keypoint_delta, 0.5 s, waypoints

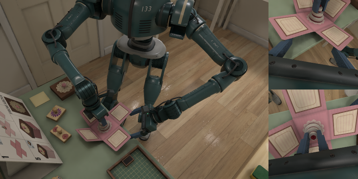R -104 781 500, 23 97 -1, 66 -16 -73, 22. L 24 800 497, -77 63 4, 4 -1 100, 110. Base. Camera 839, 4 75 66, 100 -5 0

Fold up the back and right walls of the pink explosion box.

R538515499451500498445512506 L494498500500500483500500517 B500500500
